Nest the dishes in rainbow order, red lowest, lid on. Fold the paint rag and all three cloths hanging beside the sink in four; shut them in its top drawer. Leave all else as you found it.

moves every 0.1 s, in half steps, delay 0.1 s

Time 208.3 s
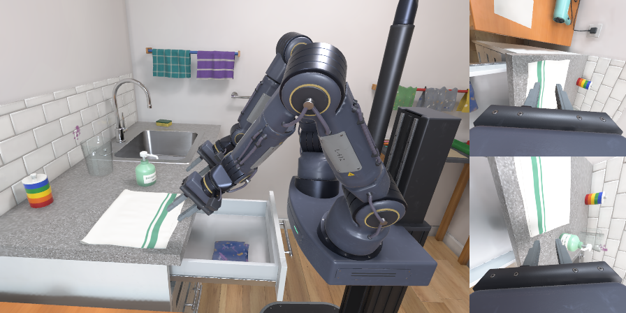C523 R463609466426567502433426502031e545501461 L460609404426567505433426499031e531511356

L478492533527496499500e491504508
L475490538530496498500e490504506
L473488544534496497500e490506507
L472488546537496494500e490506507
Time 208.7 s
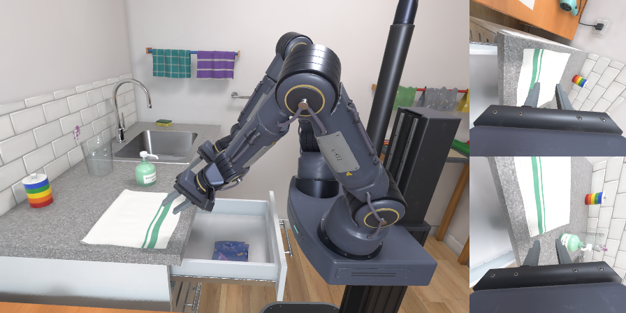C523 R463609466426567502433426502031e545501461 L455608409426566513433427485031e529512358

L470486548540496491500e487508509
L469484549543494489500e487508511
L473486551542494485500e485510510
L474486549543496481500e485510510
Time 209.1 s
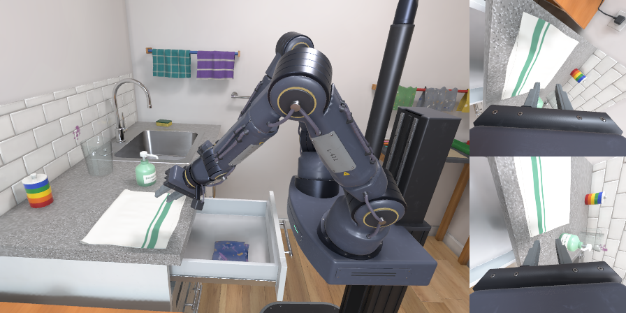C523 R463609466426567502433426502031e545501461 L448605421429563531430440461031e526513360

L477488545542496477500e484510512
L482490543539494472500
L485492537535492466500
L487496532531490463500e483514516
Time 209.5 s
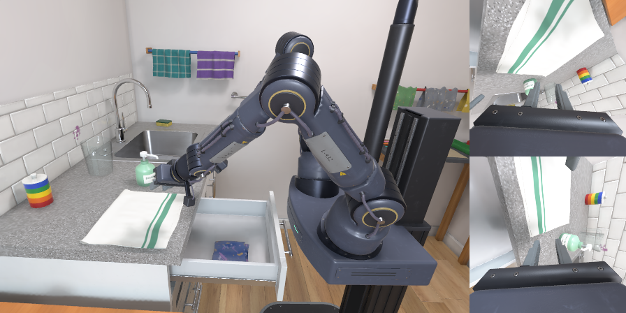C523 R463609466426567502433426502031e544501461 L442603431438563547424468443031e523515363

L488498526528490460500e482516513
L494504513521486456500e484516514
L496506507518484453500e484514518
L499510498509480453500e484514520
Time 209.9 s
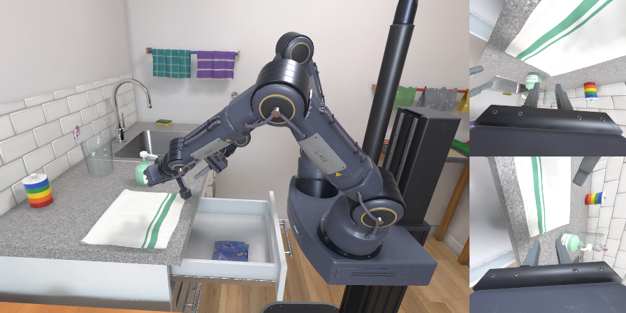C523 R463609466426567502433426502031e545501461 L439603436453568556425503434031e520518366

L499510489505476454500e484514518
L500512479499472454500e484514518
L499512473494470455500e484514520
L501510467489468457500e486514521
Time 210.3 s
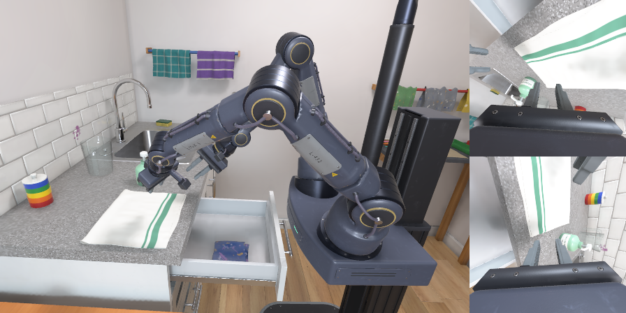C523 R463609466426567502433426502031e545501461 L439605434468578554440527425031e517521370

L501508461486464461500e486514519
L500506454481460463500e487514517
L501502452480458467500e488514520
L502500451479458471500e489514518
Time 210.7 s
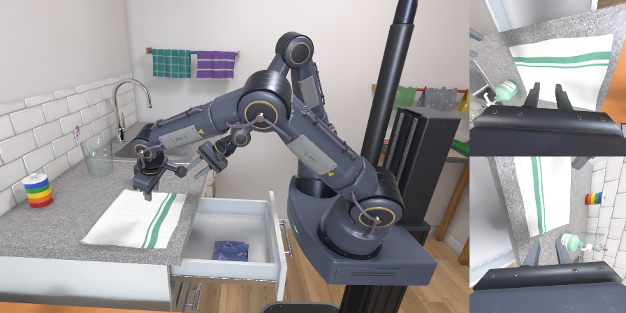C523 R463609466426567502433426502031e545501461 L438608425483591538475534409031e514523374

L502496451478458475500e489514518
L500492454479460479500e489512516
L502492457480462484500e491512516
L503492459481466486500e492512514
